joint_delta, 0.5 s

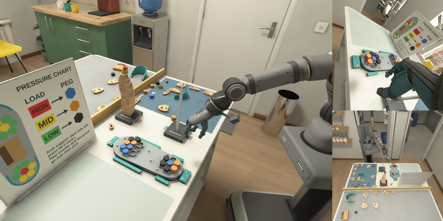R joints -27 34 -22 82 21 30 -13, 618 122 102, 0 0 -100, 99 17 0, 20, tips 13 16 104, 13 62 105, 6 36 62. Torso joints 514. Base. Camera 720 674 596, 1 -82 -58, -100 -6 7

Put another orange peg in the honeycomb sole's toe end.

R499501500499500500501501t500500500i500500500m500500499 B469355556
